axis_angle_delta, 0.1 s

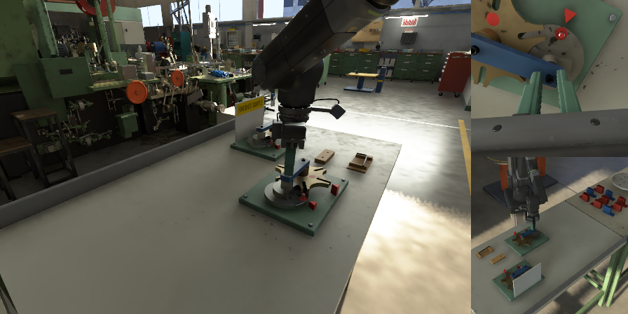R 568 -32 102, 0 0 -100, -79 61 0, 17. Base. Camera 171 309 376, 81 -40 -43, -45 -89 -1

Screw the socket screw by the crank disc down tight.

position: 0.0 0.0 -0.1; rotation: 0.00 -0.01 1.00 28.0
base: 0.0 0.0 0.0
